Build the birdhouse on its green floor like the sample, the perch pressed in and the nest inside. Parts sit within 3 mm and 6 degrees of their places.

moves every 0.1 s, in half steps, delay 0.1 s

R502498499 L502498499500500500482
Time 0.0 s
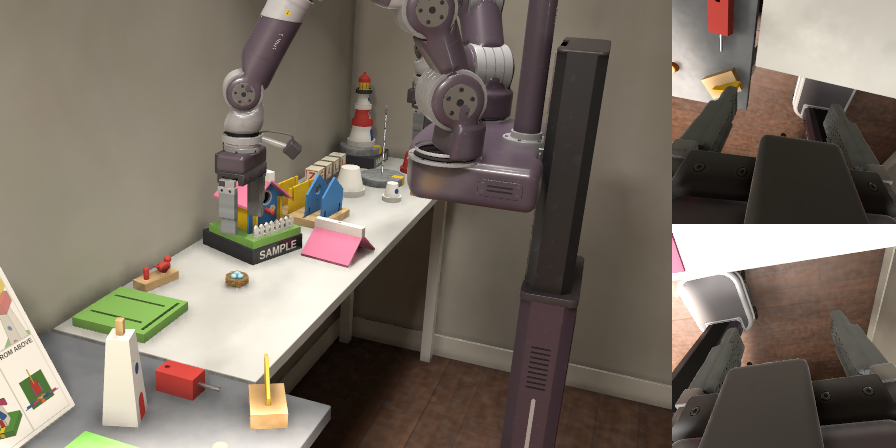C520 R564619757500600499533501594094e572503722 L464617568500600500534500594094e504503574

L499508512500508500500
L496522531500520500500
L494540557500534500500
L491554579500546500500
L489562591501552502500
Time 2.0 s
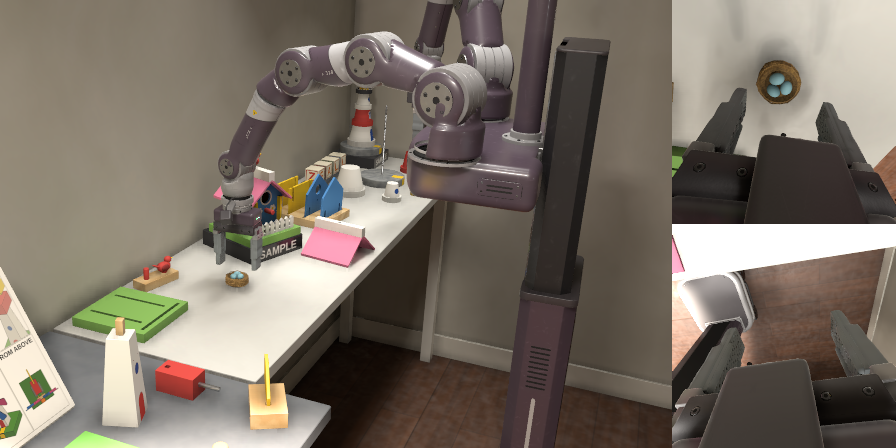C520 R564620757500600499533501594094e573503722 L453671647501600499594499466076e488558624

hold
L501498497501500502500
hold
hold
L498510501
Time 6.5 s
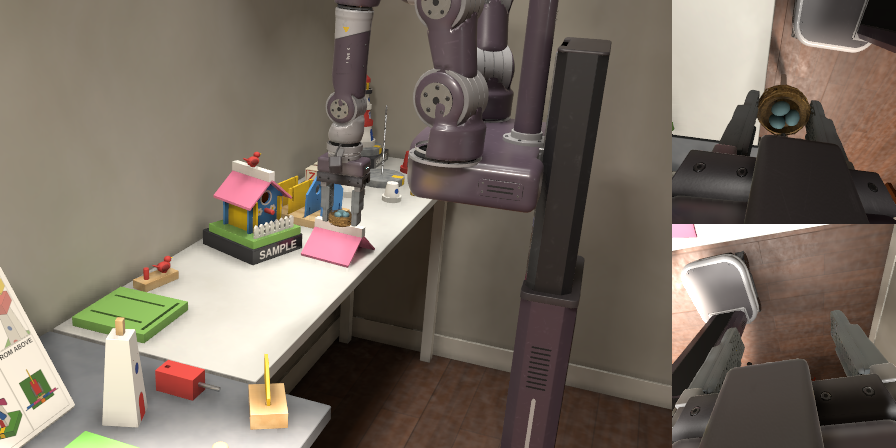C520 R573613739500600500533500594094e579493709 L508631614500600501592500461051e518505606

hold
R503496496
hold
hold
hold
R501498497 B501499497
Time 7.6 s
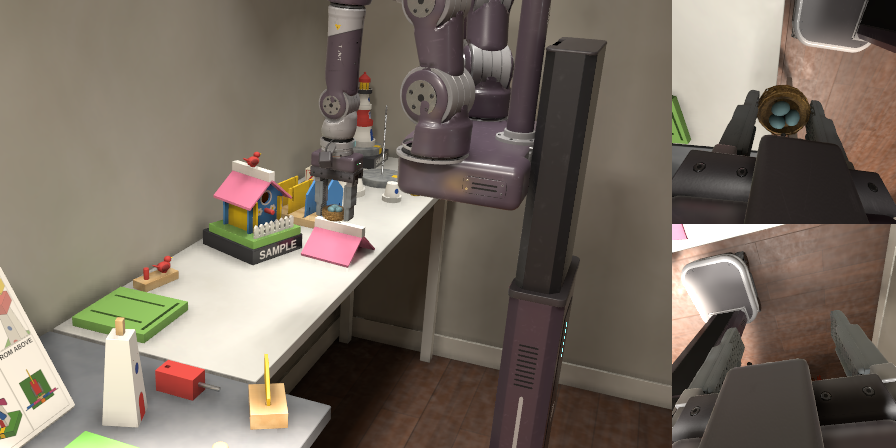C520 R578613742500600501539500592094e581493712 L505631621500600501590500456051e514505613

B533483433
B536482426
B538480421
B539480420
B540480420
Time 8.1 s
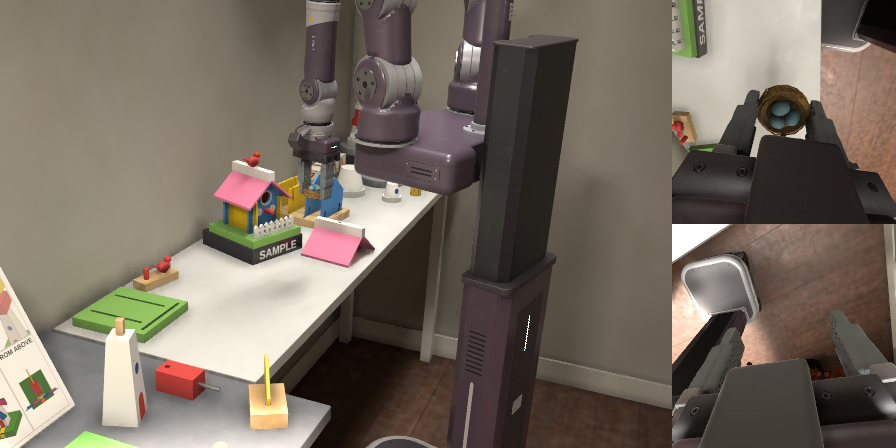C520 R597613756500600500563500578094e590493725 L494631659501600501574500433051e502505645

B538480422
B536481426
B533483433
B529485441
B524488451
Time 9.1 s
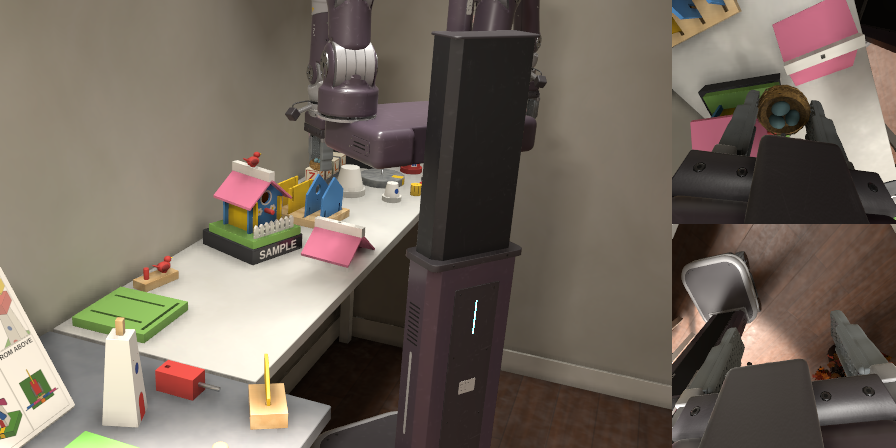C520 R627613766500600500586500550094e611493739 L496631713501600500545500411051e499505700

hold
hold
hold
hold
hold
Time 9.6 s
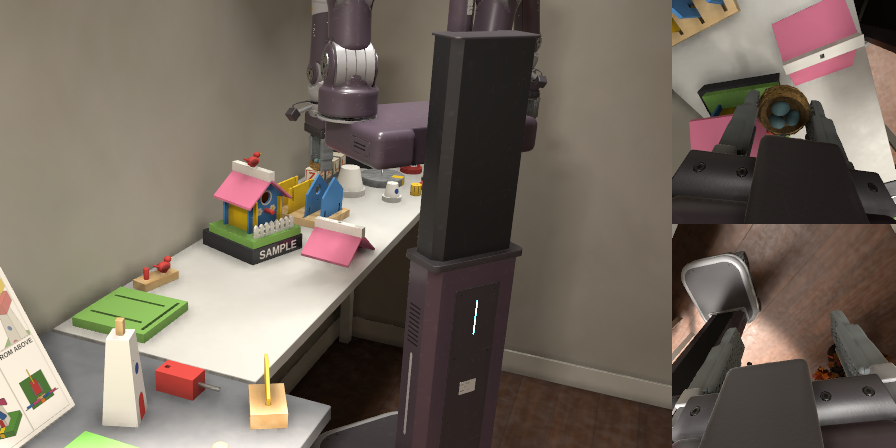C520 R627613766500600500586500550094e611493739 L496631712501600500545500411051e499505700

hold
L499474497
L496450494
L482428480500496500500
Re498500499 L467426460499492502500e497438423
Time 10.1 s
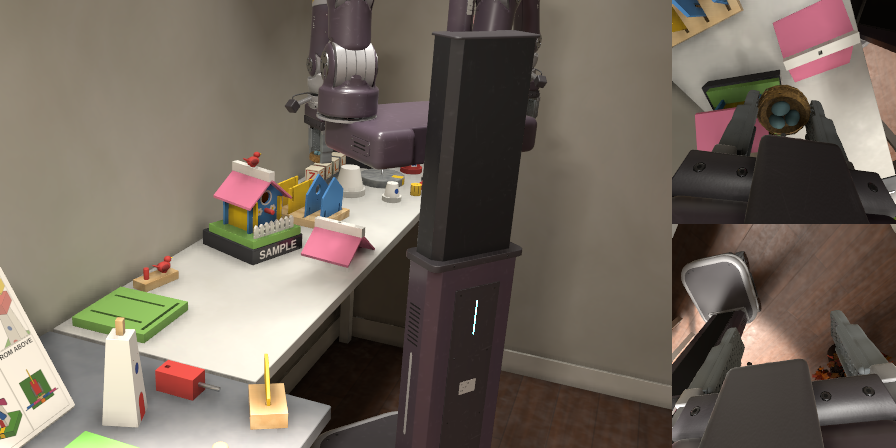C520 R627613766500600500586500550094e611493739 L496624711501600501546500411051e499500697

L448456437499488502500
L434498423500486500500
Re502500501 L428528418498486499500e445520471
Re502498501 L425542419497484501500e439534470
Re502500501 L428548418497484501500e432540470
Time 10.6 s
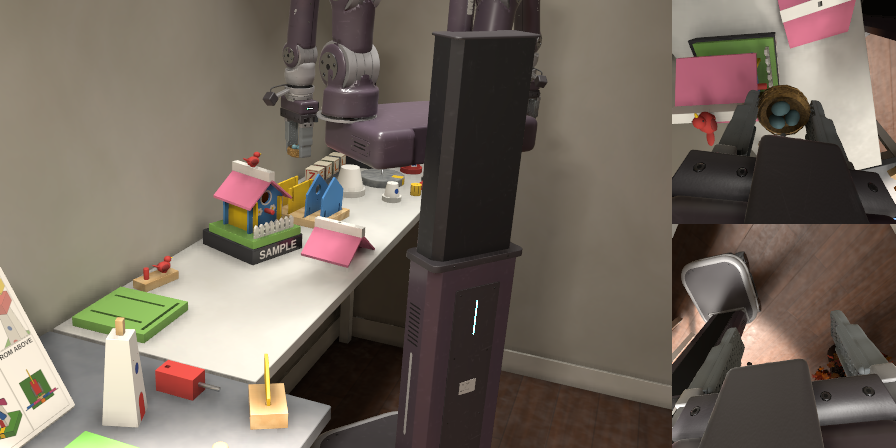C520 R627613765500600500586500550094e611493739 L483619697501600501554500416051e492494683

Re502500501 L430548417499484502500e432544461
L430546417499486502500
L428546416499486502500
L428546418500486500500
L424544421500484500500
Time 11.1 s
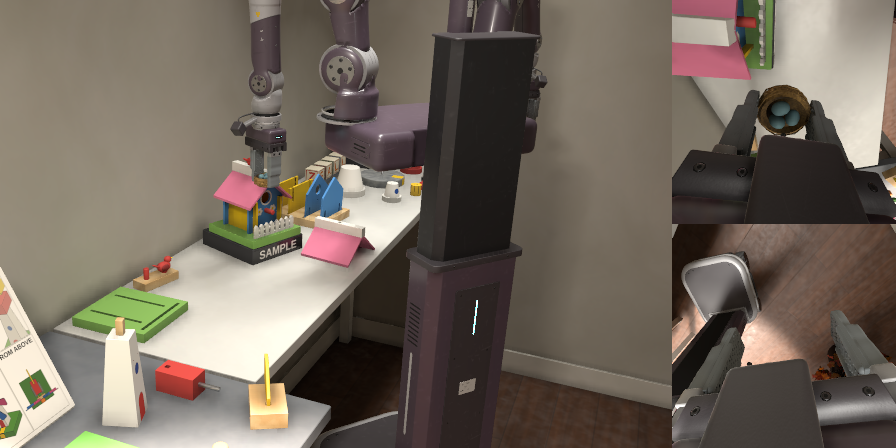C520 R627613765500600500586500550094e612493739 L463633674500600500566500425051e471505674

L424542421499484502500
L427540420499484502500
L427540420499486502500
L425542419499486502500
L423544419497484501500
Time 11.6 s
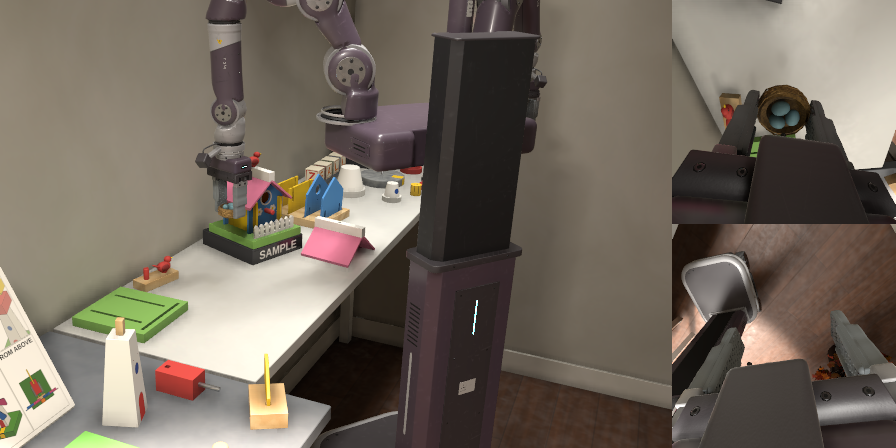C520 R627613765500600500586500550094e612493739 L447644656501600501575500433051e453517656

L423544419497484501500
L423544419499484502500
L425544419499486502500
L425544419499486502500
L428544418499484502500
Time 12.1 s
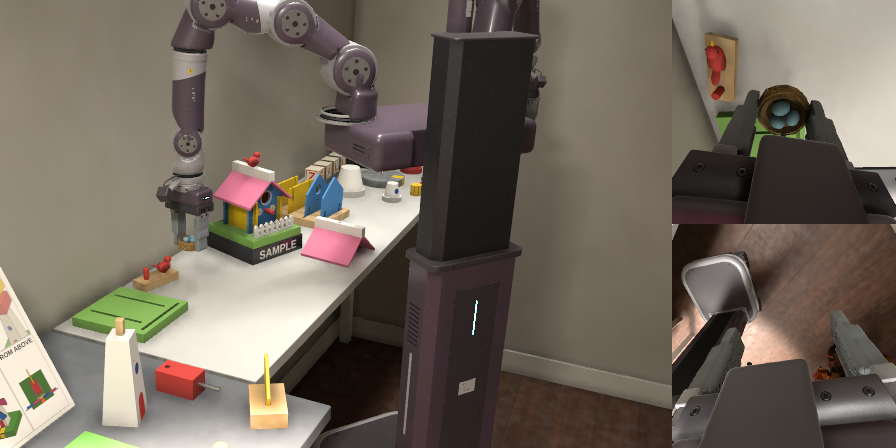C520 R627613765500600500586500550094e612493739 L426657634501600500584499445051e441530639

L429546419499484502500
L429546419499484502500
L431546422497486503500
L434544425497486503500
L445536439499488502500
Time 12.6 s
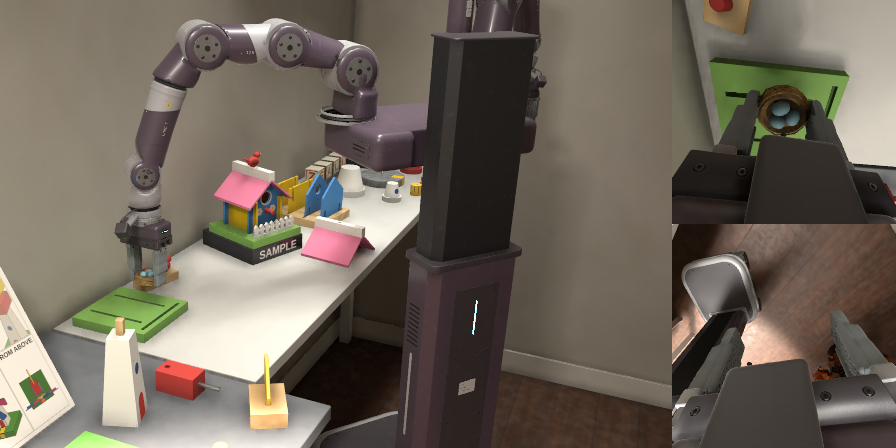C520 R627613765500600500586500550094e612493739 L408670613500600500590499457051e438548628

L463526454499492502500
L481512477
hold
L500498500499498502500
L500498500
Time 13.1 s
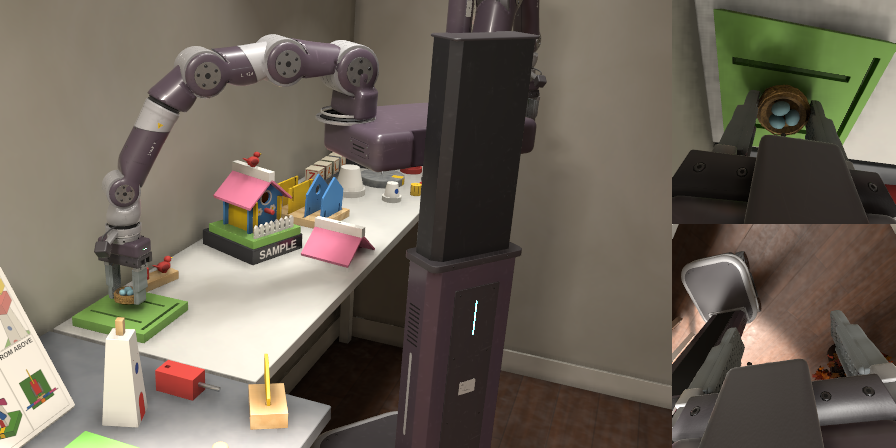C520 R627613765500600500586500550094e612493739 L402674605500600500592500461051e438560624

hold
L501500498
L502506494497500501500
L505514489
L504516491
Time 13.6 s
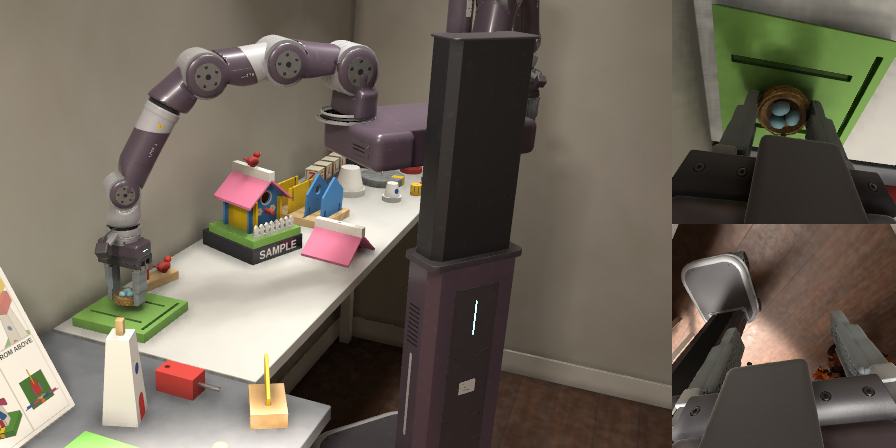C520 R627613765500600500586500550094e611493739 L402675604499600499592500462051e439561624

L503512497
hold
L502500501
hold
hold
L502500501500500500517
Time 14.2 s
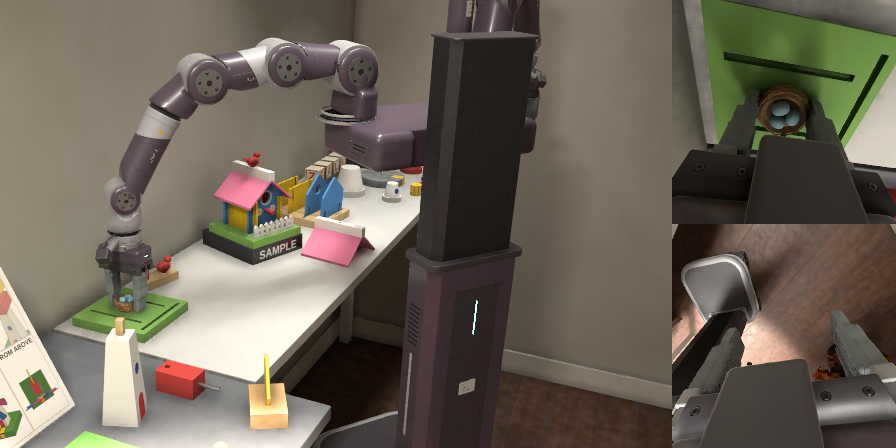C520 R627613765500600500586500550094e611493739 L402678603499600499592500462051e439564623

hold
hold
hold
L499484502
L501462503501500498500
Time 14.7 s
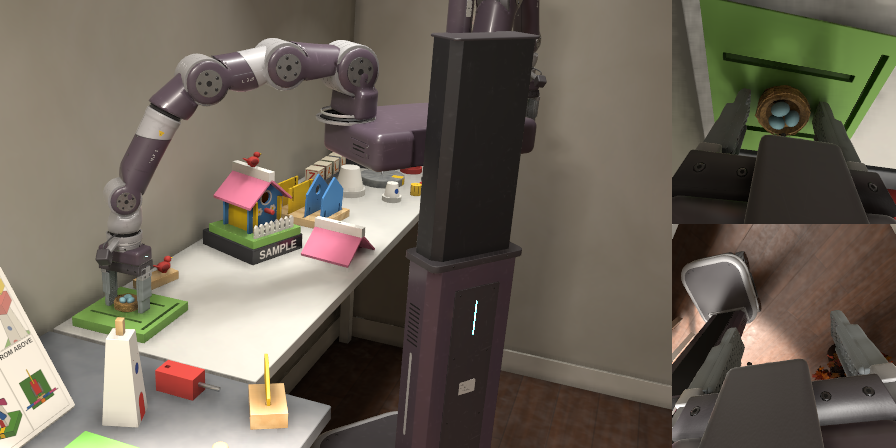C520 R627613765500600500586500550094e611493739 L402678603499600499592500462068e439564623

L502432501503500499460
L502408501503500499460
L500390500500500500470
L502384501
L505382504
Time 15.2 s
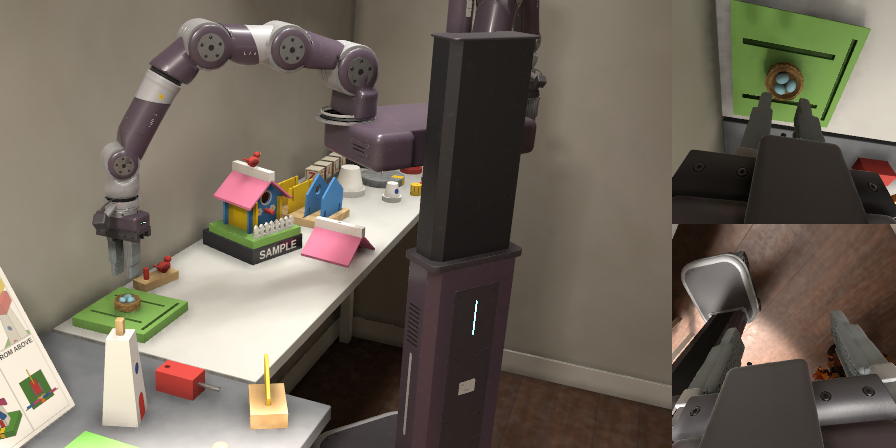C520 R627613765500600500586500550094e611493739 L402657603500600499592500462026e440547623

L507384509
L513390525
L526402547501502498500
L540424571
L550450588501502498500
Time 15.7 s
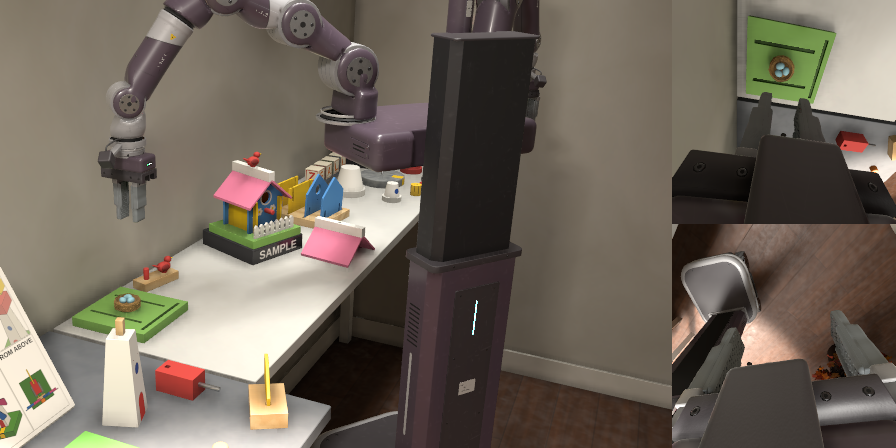C520 R627613765500600500586500550094e611493739 L405632608499600499592500461026e447522629

L556470596
L558482602503502499500
L560488602502504501500
L560490602
L558488602
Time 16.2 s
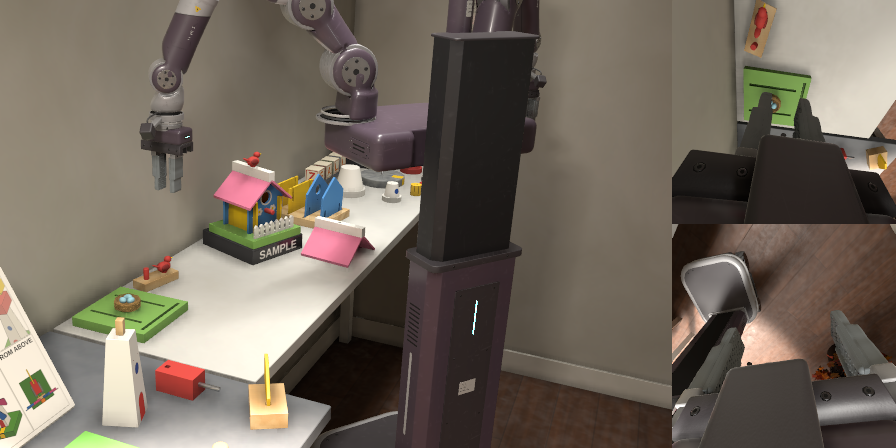C520 R627613765500600500586500550094e611493739 L418624632499600499591501459026e454507643

L558488602503502499500
L558488602
L558490600503502499500
L558490600503502499500
L558490602502504501500
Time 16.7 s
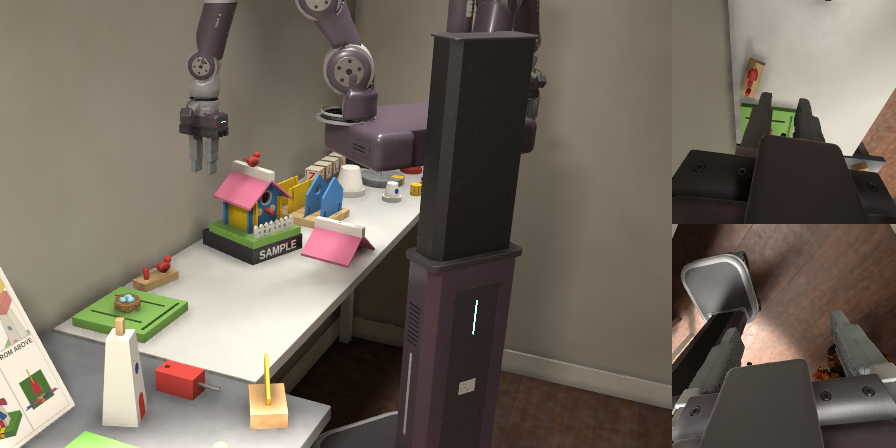C520 R627613765500600500586500550094e611493739 L433621659498600499591501458026e461500659

L555488603
L552488606503502499500
L546490608
L539490609503502499500
L532490612503504499500
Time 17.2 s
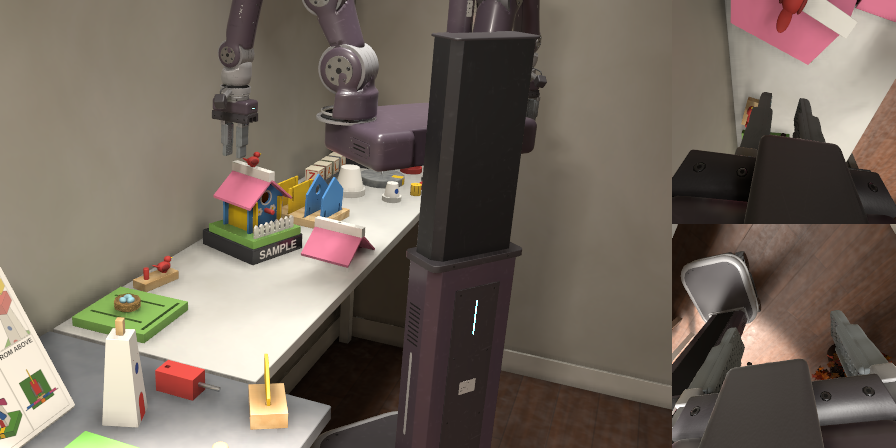C520 R627613765500600500586500550094e611493739 L446618685498600499590502456026e470496676

L525488614
L522490615505502498500
L519490616505502498500
L517490615
L516488615503502499500
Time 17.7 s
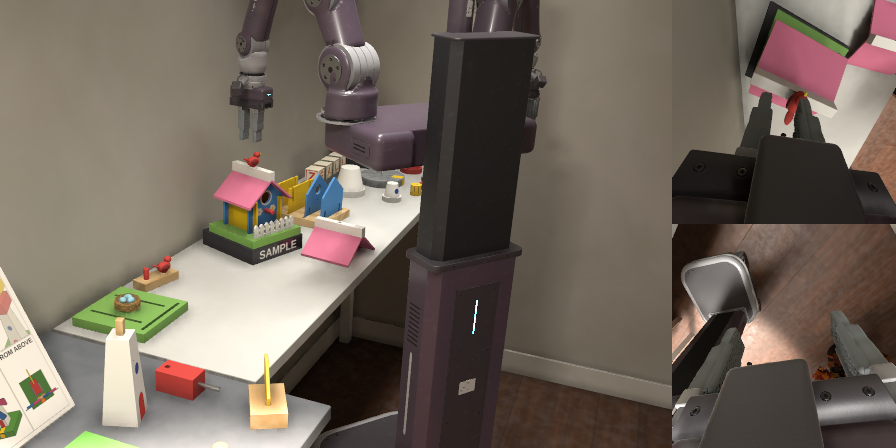C520 R627613766500600500586500550094e611493739 L453616717498600501588502453026e477497691

L516488615504502500500
L517488615504504500500
L517488615
L516490615503502499500
L516490615503502499500
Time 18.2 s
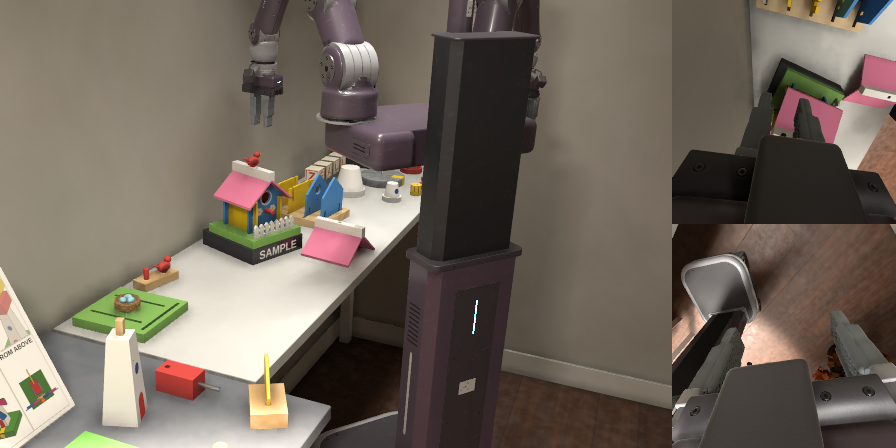C520 R627613766500600500586500550094e611493739 L457613747498600501587502451026e482503705

L515490616504502500500
L516502613504502500500
L517524606503502499500
L513554590502502501500
L507584561
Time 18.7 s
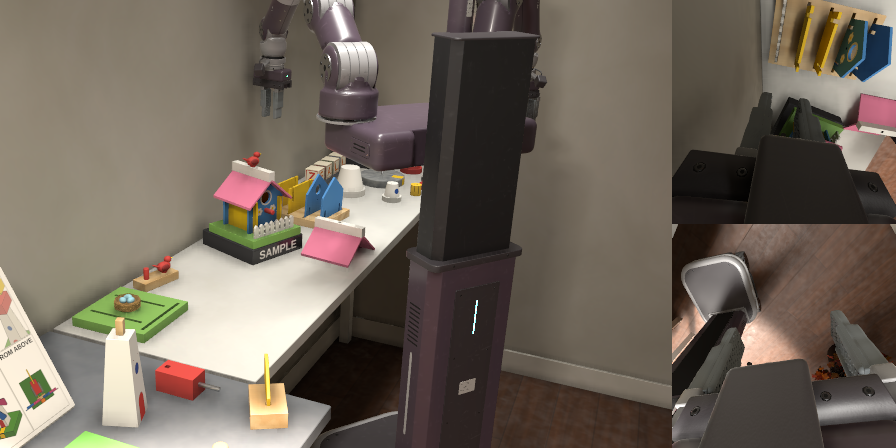C520 R627613766500600500586500550094e611493739 L461614773498600502587502450026e484516720

L504604532
L502612512
L499616502503500503500
L498616499
L499616497501500503500
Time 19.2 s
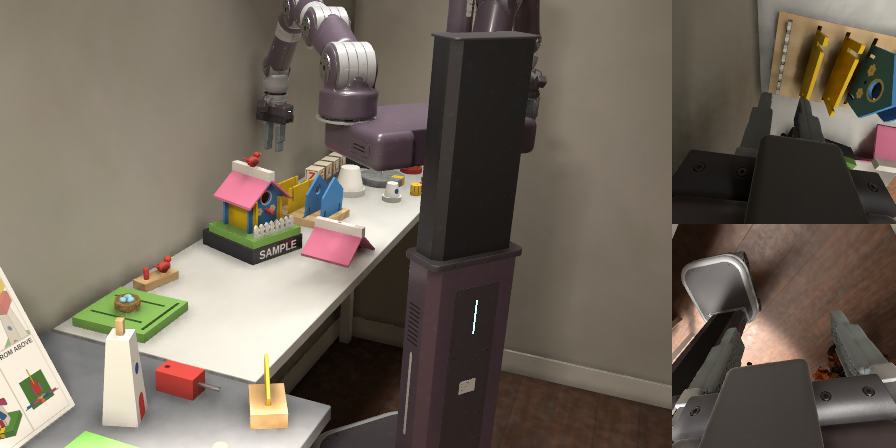C520 R627613766500600500586500550094e611493739 L462642782497600502586504449026e483538730

L499616497
L499602497
L497578497
L499548497501500503500
L499520497
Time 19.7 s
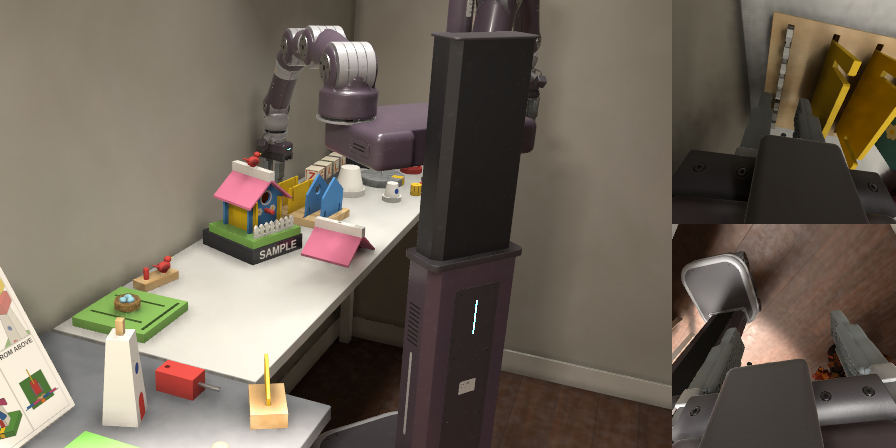C520 R627613766500600500586500550094e612493739 L462667782496600502586504449026e482560734

hold
hold
hold
L493518495
L488534493503500499500
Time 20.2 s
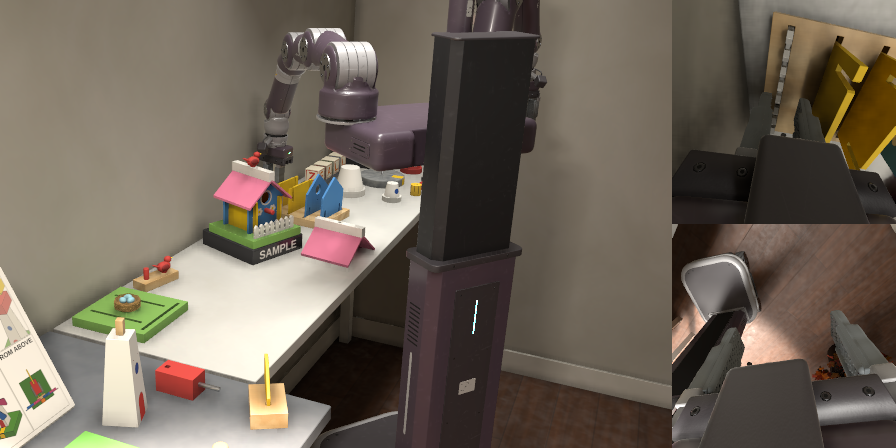C520 R627613766500600500586500550094e612493739 L462669782495600502586505449026e482563734

L490544494
L495538496
L500524496
hold
hold
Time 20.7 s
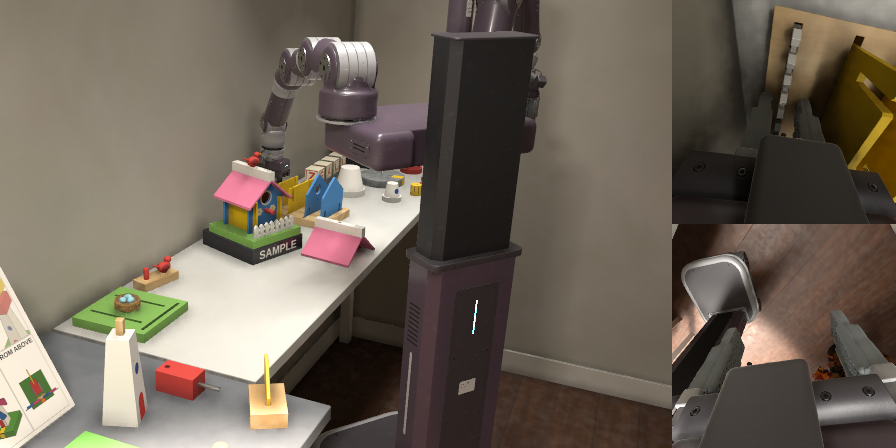C520 R627613766500600500586500550094e612493739 L460678781496600503586505449026e481572732

L501498498500500500474
hold
hold
hold
hold
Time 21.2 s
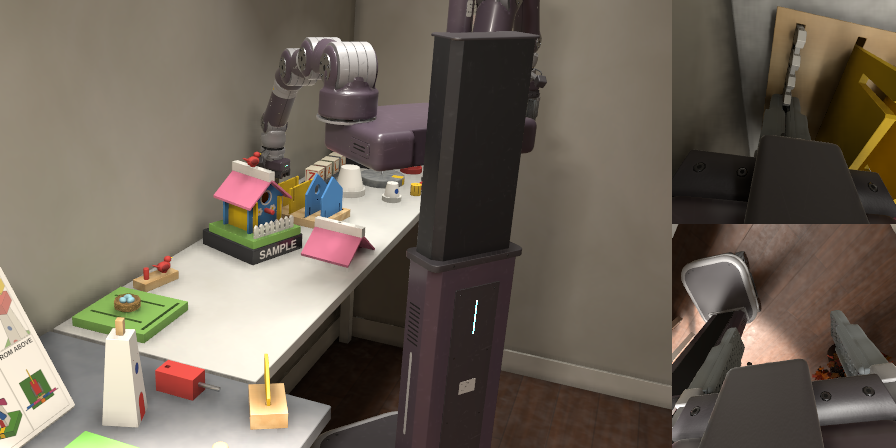C520 R627613766500600500586500550094e612493739 L460678781496600503586505449005e481573732

hold
hold
hold
hold
L499476497
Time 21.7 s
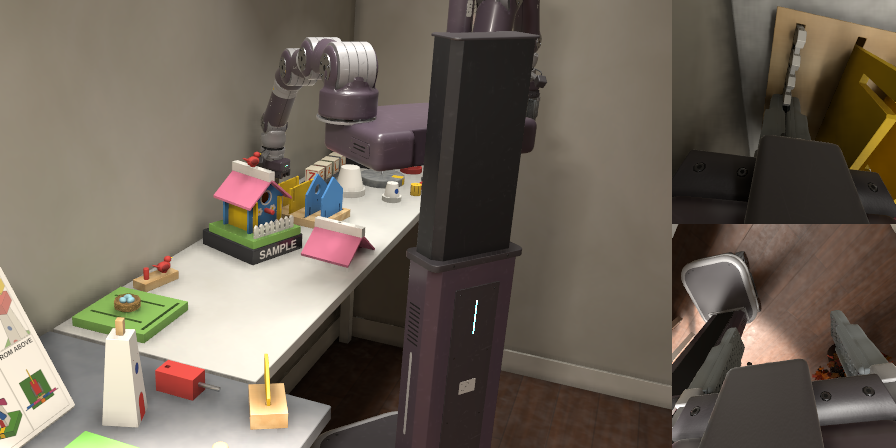C520 R627613766500600500586500550094e612493739 L460678781496600503586505450005e481573732

L500452496
L503428482
L506414464499500497500
L508402454497500497500
L511396448495500496500
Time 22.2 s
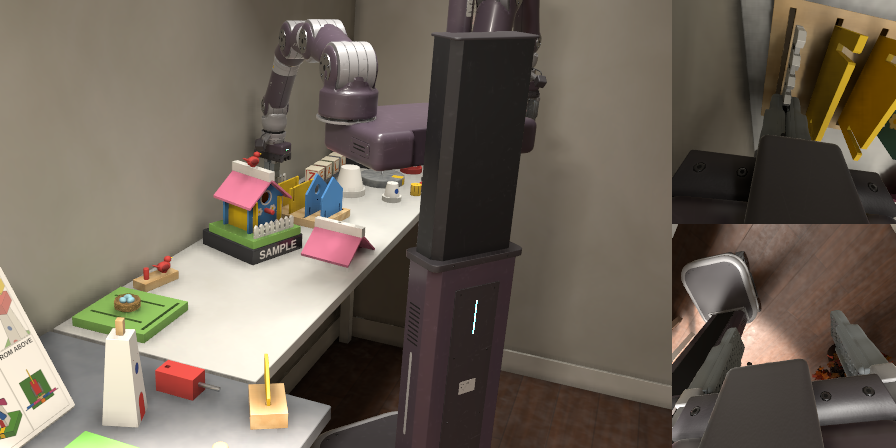C520 R627613766500600500586500550094e612493739 L461662777496600503586505449005e481556732

L510396444495498496500
Re498500499 L505396441496498494500e498388467
L499400435496496494500
L495404429
L489412422496494498500
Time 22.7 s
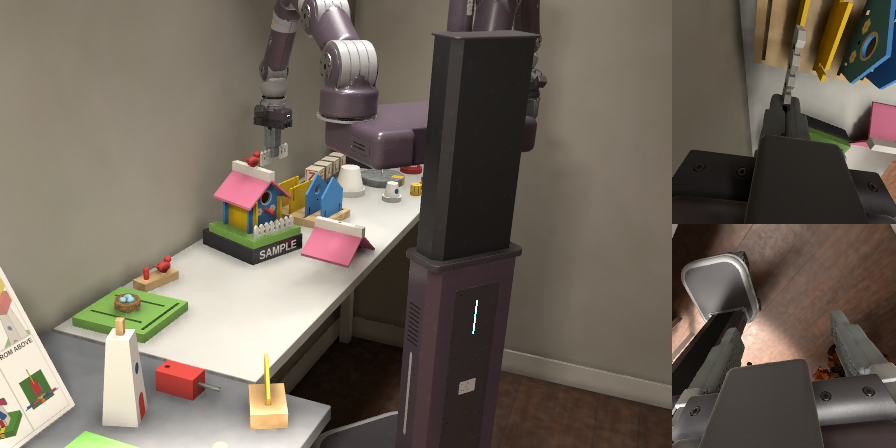C520 R627613766500600500586500550094e611493739 L462639765499600502587501451005e480526724

L484416418496492498500
L481420414498490499500
L477424413498490499500
L475428408498490499500
L474434405498492499500
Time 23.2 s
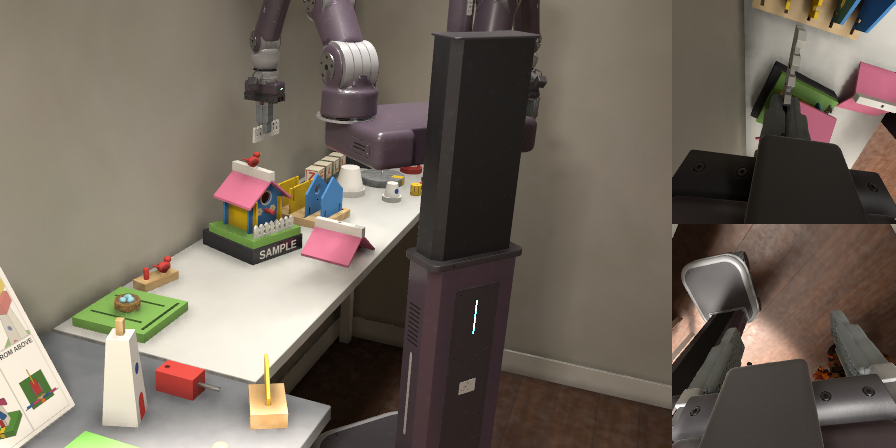C520 R627613766500600500586500550094e611493739 L458616742500600501590500457005e480505707

L475446399498492499500
L472458394498494499500
L472472389498496499500
L471486386
L470496384497498501500
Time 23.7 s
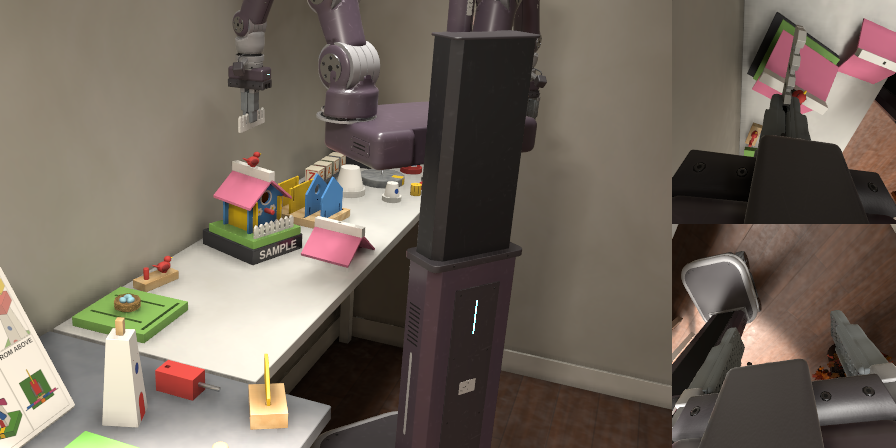C520 R627613766500600500586500550094e611493739 L451605716501600501593500462005e481492688

L469502386
L471506386
L471506386
L472506385
L472506385
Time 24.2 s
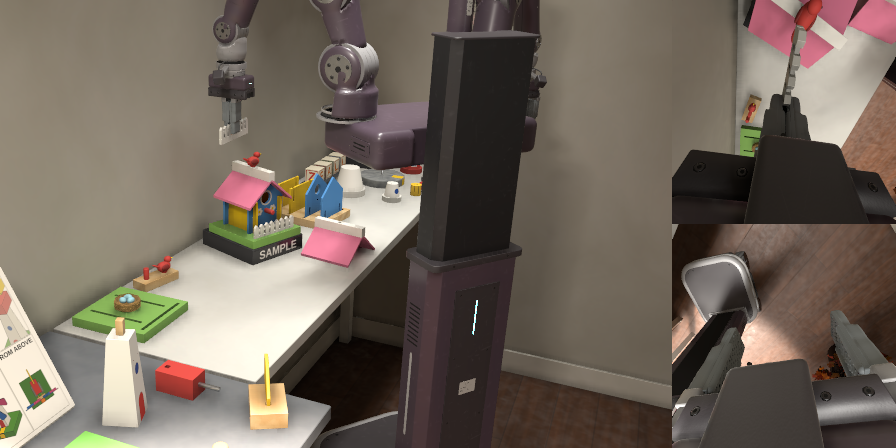C520 R627613765500600500586500550094e611493739 L443606687500600501593500463005e478490674

L471506386
L471506386
L471506386
L471506386
L469506386
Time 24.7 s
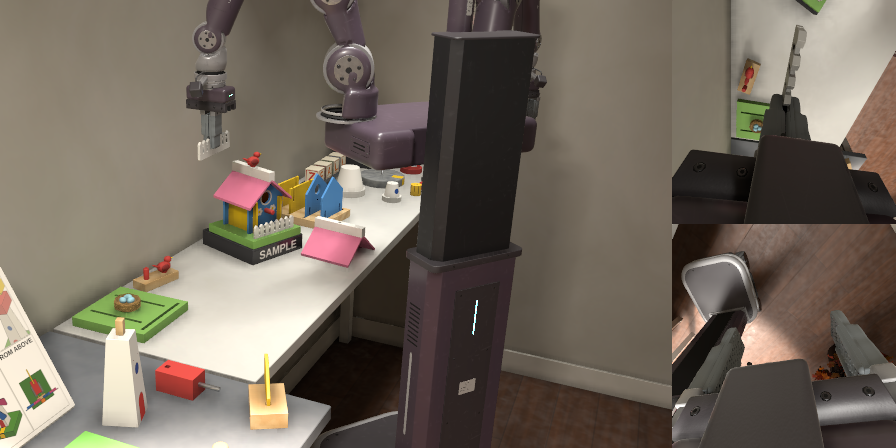C520 R627613765500600500586500550094e611493739 L437607661500600501593500463005e473491660

L469508386
L471506386498500499500
L471506386
L471506386
L471506386
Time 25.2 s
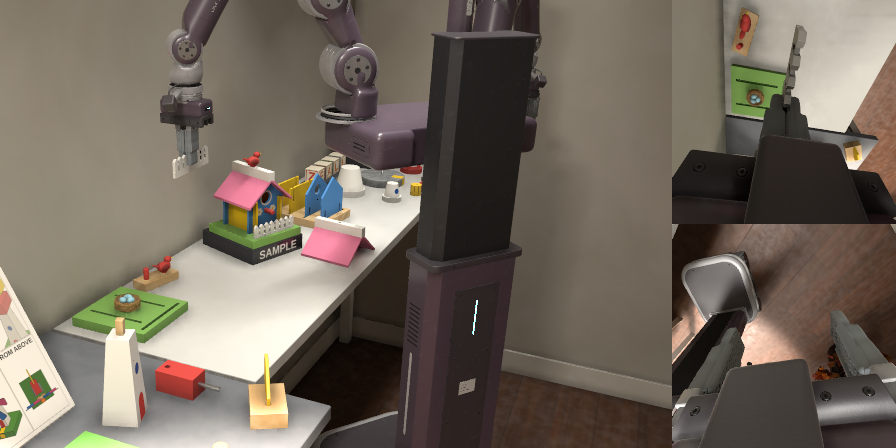C520 R627613765500600500586500550094e611493739 L428609629501600501593500463005e467496645

L469508386
L470514388
L472532395
L475554408
L482580432
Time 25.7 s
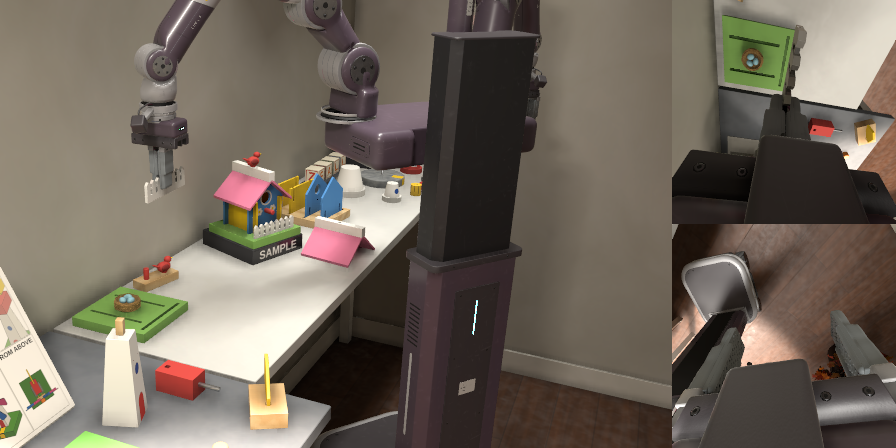C520 R627613765500600500586500550094e611493739 L421615602501600501593499463005e462505629

L490600457
L495610481
L499614493
L500614500
L502616501
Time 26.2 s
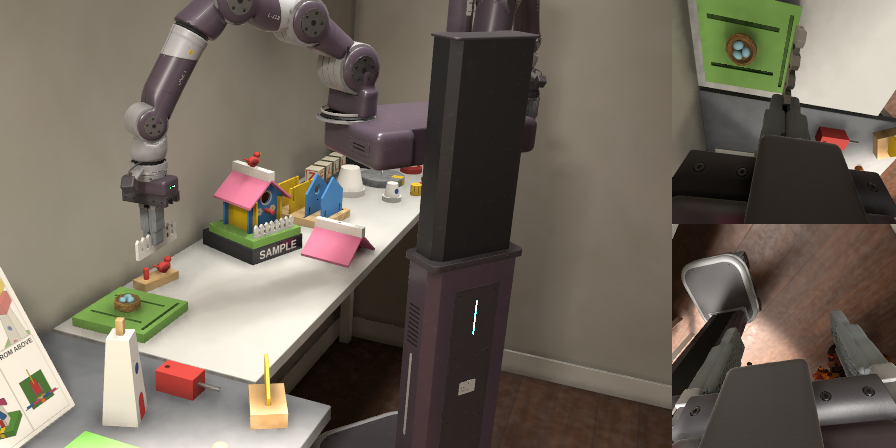C520 R627613765500600500586500550094e611493739 L419641594502600501593499463005e452525618

L502614501
L502610501
L502588501
L502562501
L502532501
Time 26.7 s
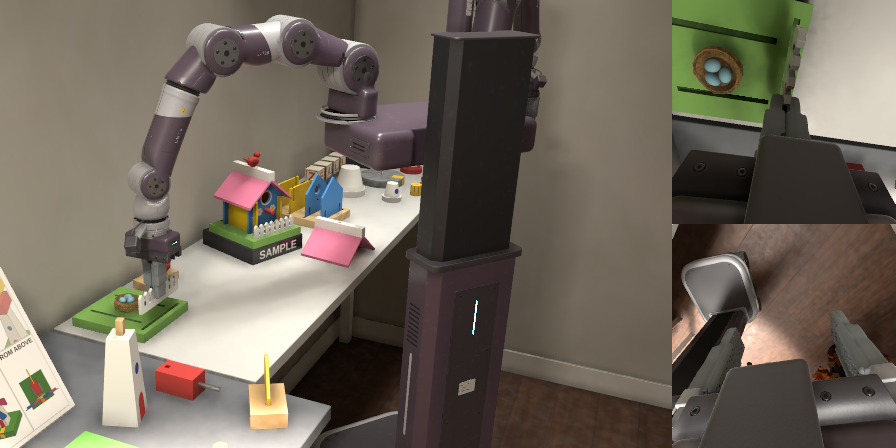C520 R627613765500600500586500550094e611493739 L419668594502600501593499463005e447548614

hold
hold
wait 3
L500500504
hold
hold
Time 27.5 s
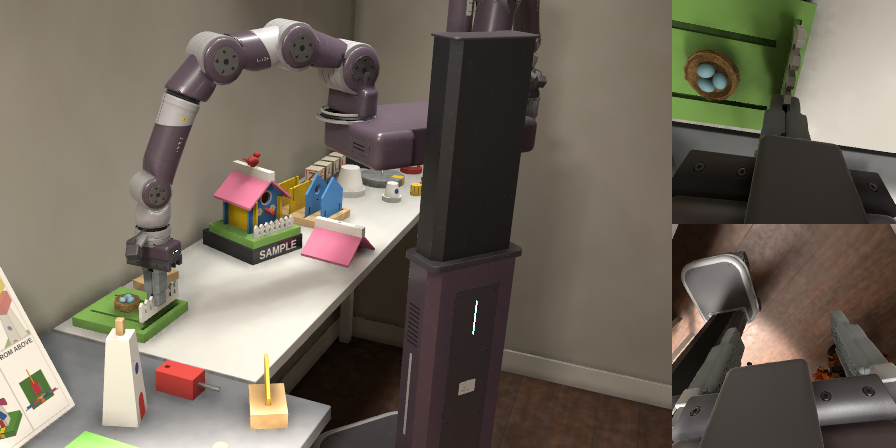C520 R627613765500600500586500550094e611493739 L419670594501600500593499463005e447552614

hold
L503506503503500499500
L505514504507500499500
L503516503
L500512500
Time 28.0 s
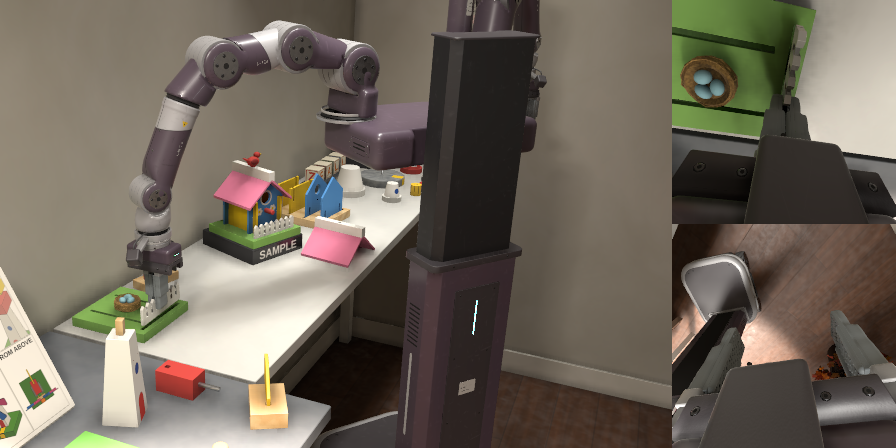C520 R627613765500600500586500550094e611493739 L420673594502600503593500463005e447554613

L500508500
L501504498497500501500
L500506500495500502500
L501508503492500503500
L501508503
